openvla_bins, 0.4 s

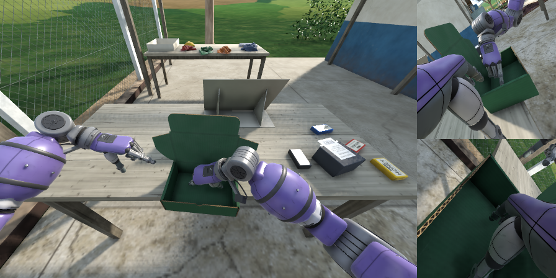R -12 172 522, 2 53 85, -100 -7 7, 71, tips 15 -12 123, 15 105 124, 6 44 74, -10 41 66. L -235 88 459, 34 71 62, -94 28 19, 72, tips 15 12 123, 15 -105 124, 6 -43 75, -10 -40 66. Base. Head 0 43. Camera 1290, 0 -73 -68

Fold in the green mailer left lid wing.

115 126 132 128 128 128 190 128 128 128 128 128 128 128 128 128 128 128 128 106 110 153 115 145 95 191 128 128 128 128 128 128 128 128 128 128 128 128 128 128 128 128 128
